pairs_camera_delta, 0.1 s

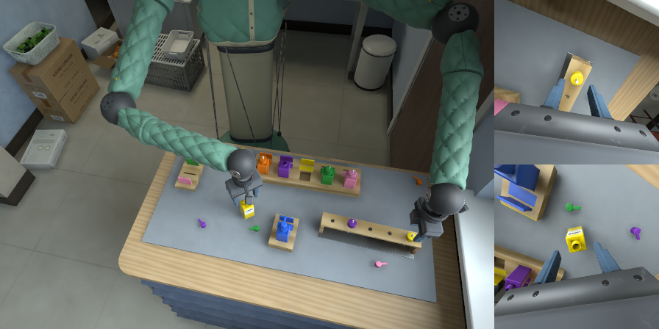R -5 115 1177, 5 56 82, -90 38 -20, 62. L 527 207 1066, 5 57 82, -11 82 -56, 44. Base. Camera 1159, -5 -57 -82

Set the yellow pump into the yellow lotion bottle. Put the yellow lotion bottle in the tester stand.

R: position x=+0 y=+2 z=+3 | L: position x=+0 y=+3 z=+4 rotation rx=+0.0 ry=+0.1 rz=+0.1 | base forward=+0 left=+0 turn_left=+0.0
